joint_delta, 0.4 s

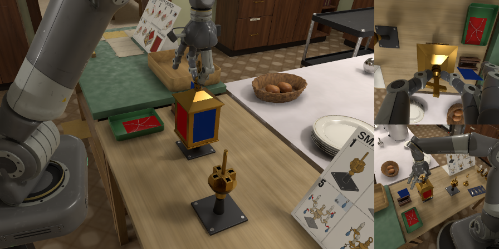R joints 19 29 66 94 -54 90 -76, 521 258 1044, 0 0 -100, -18 98 0, 15, tips 0 -21 175, 30 105 171, 0 18 177, -30 107 171. Torso joints 669. Camera 248 -574 1456, 23 79 -56, 96 -26 2

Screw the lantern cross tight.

R457462419499563474944485t500529486i500492504m500457475r500500500
